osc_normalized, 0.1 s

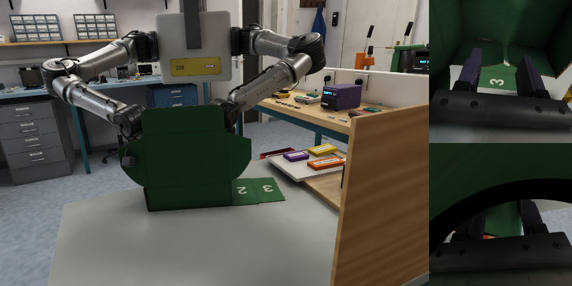R 530 -117 78, -1 25 -97, 3 -97 -25, 50. L 532 90 80, 2 0 -100, -100 -1 -2, 50. Camera 1248 66 429, -94 0 -34, 1 100 -5

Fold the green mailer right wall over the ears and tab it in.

[-0.001, 0.001, -0.020, -0.105, 0.001, 0.001, 0.07, 0.000, 0.000, 0.000, 0.000, 0.000, 0.000, -0.06]
